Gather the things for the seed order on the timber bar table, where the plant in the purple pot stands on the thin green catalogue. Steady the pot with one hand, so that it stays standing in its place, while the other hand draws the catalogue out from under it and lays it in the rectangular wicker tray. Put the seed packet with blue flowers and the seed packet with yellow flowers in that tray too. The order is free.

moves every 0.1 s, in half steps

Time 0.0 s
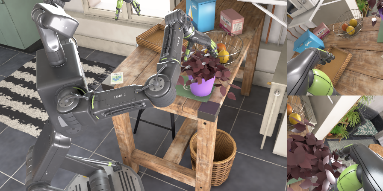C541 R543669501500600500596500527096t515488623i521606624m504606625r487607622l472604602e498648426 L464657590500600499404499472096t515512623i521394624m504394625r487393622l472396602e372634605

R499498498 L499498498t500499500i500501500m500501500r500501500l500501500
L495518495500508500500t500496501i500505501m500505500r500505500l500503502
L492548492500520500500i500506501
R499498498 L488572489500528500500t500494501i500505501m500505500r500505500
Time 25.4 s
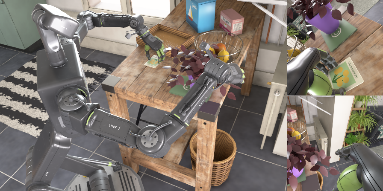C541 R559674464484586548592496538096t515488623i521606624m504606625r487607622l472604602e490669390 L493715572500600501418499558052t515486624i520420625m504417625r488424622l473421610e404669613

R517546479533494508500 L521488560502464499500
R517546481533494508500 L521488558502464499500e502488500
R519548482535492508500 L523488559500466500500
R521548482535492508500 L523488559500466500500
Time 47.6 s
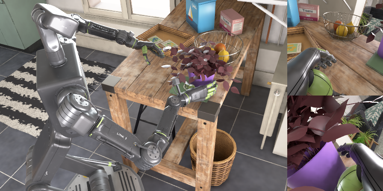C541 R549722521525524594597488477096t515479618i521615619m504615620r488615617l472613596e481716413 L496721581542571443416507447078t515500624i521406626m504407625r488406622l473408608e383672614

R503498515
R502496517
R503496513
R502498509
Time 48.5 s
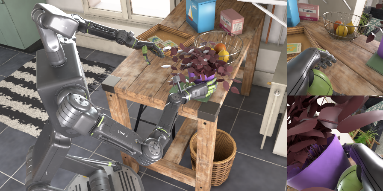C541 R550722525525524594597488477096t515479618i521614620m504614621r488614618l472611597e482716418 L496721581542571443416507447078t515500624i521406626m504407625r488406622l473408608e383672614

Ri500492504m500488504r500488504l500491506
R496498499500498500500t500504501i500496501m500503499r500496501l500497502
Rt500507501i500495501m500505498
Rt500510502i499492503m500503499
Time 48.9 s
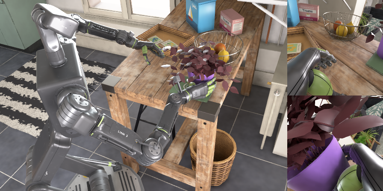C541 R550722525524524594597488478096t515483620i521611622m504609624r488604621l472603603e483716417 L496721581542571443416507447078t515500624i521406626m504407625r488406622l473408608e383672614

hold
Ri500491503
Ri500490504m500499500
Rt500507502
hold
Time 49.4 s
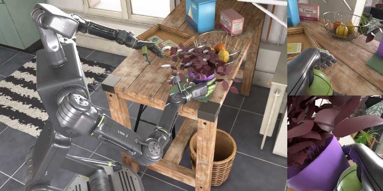C541 R550722525524524594597488478096t515484621i521612621m504608623r488604621l472603603e483716417 L496721581542571443416507447078t515500624i521406626m504407625r487406622l473408608e383672614

Lt500495500i500504500m500504500r500504500l501498499
Ll500499499
Li501504500m500504500r500504500l499499500
Lt500497500i500504500m500504500r500503500
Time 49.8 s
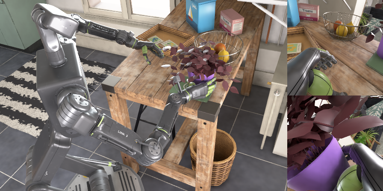C541 R550722525524524594597489478096t515484621i521612622m504608623r488604621l472603603e483716417 L496721581542571443416507447070t515495624i522410626m504411625r488410622l473409608e383672614

Li500504500m500504500r500503500l499499500
Li500504500m500504500l500499500
Lt500499500i500504500m500503500l500499500
Li500504500m500503500
Li500504500m500503500
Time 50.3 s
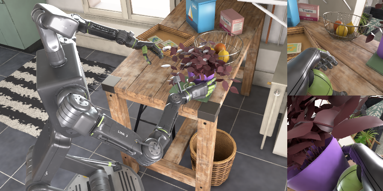C541 R550722525524524594597489478096t515484621i521612622m504608623r488604621l472603603e483716417 L496721581542571443416507447063t515494624i521416626m504416626r488413622l473407608e383672614

Li500504500m500503500l500499499
Rt499507501i501490504 Li500504500m500503500
Li500504500m500503500l500498499
Li500503500m500503500l499497499
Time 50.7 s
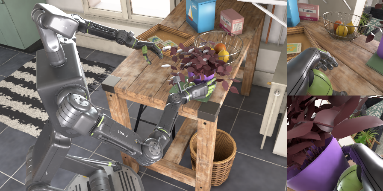C541 R550722525524524594597489478096t515484621i521613621m504608623r488604621l472603603e483716417 L496721581542571443416507447058t515493624i521421626m504419626r488413622l472406607e383672614

Rt498506501 L505498489499500498500i500503500m500503500l499497499
R499496494t498505501 L522502468497504493500i500503500m500503500l499497499
R500496490t499505501m500501500 L539508450496506491500i500503500m500503500l499497499
R501496486i500491503 L550510438493506488500i500503500m500503500l499497499
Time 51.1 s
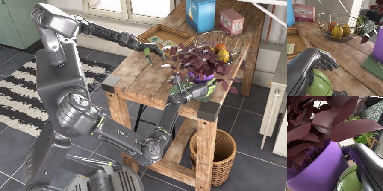C541 R550722525524524594597489478096t515484621i521611622m504608623r488604621l472603603e483716416 L500722575544568441415510449054t515493624i521425626m504423626r488413622l471402606e388675614

R500496484 L553510430493506488500m500503500
R500496482 L554510428493506486500l500499499
R500498484i500495502 L553508432493506486500l500499499
L552508436494504490500
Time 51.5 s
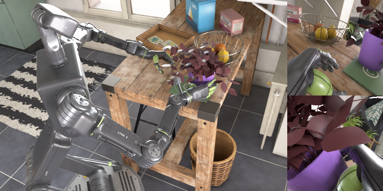C541 R550722522524524594597489478096t515483621i521608623m504609623r488604621l472603603e482715414 L513725560547559434413515452052t515493624i521427626m504426626r488413622l471402606e401688611

R499498494 L550506444497502493500l500499499e559540477
R499498494 L545504455
L534500469l500499499
L516498483l500499500
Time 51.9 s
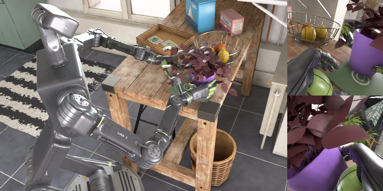C541 R550722521524524594597489478096t515484621i521608623m504609623r488604621l472603603e482715413 L522726551547557433413517453052t515493624i521427626m504426626r488413622l472404607e412694606

hold
hold
hold
L508500492503498503500l498494497
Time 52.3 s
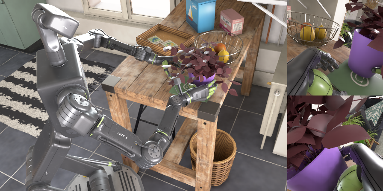C541 R550722521524524594597489478096t515484621i521608623m504609623r488604621l472603603e482715413 L523726550548557433413517453052t515493624i521427626m504426626r488413622l472403606e412695606

L518502484507498506500
L523502479509500504500l498493496
L523504481509498504500l498493496
L518506484507498504500l498493495
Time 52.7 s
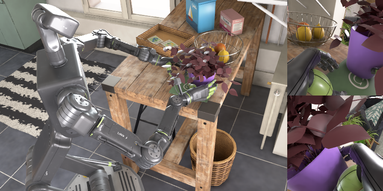C541 R550722521524524594597489478096t515484621i521608623m504609623r488604621l472603603e482715413 L528727547546563437413517453052t515493624i521427626m504426626r488413622l469395602e419694604

Ri500497501 L513508489l498492495
L506504493
hold
Lt499500500l499496497
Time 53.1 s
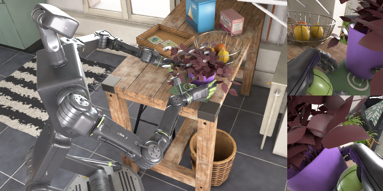C541 R550722521524524594597489478096t515484621i521609623m504609623r488604621l472603603e482715413 L530729546546564438413517453052t516493624i521427626m504426626r488413622l468389598e421695603

Lt498500500l499496496
hold
L499502498t497500500l499496496
L499504498
hold
L499506498t496501499l499496496
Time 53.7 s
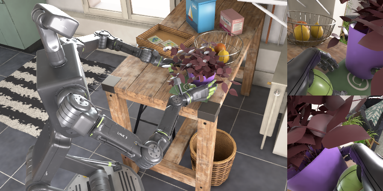C541 R550722521524524594597489478096t515484621i521609623m504609623r488604621l472603603e482715413 L530729546546564438413517453052t516493624i521427626m504426626r488413622l467386595e421695603

L499506498502500500500t495501499
hold
Lt493502500l498496497
Lt492502500
Lt491503500l499498498
